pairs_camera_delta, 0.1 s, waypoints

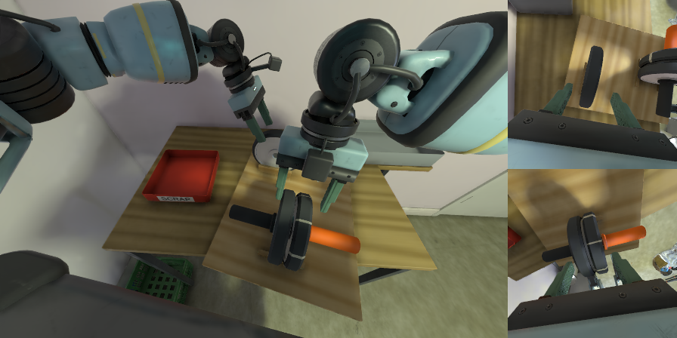R 87 52 307, -7 80 60, 95 24 -21, 70. L 29 -110 465, 45 68 58, -29 72 -63, 71. Base. Head 12 49. Camera 1160, 0 -66 -75

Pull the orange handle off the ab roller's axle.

R: position x=+16 y=-8 z=-12 rotation rx=-1.1 ry=+2.6 rz=+6.8 | L: position x=-21 y=+19 z=-36 rotation rx=-0.4 ry=+0.2 rz=-0.1 | base forward=+0 left=-1 turn_left=+0.0 | head pan=-0.1 tilt=+0.0
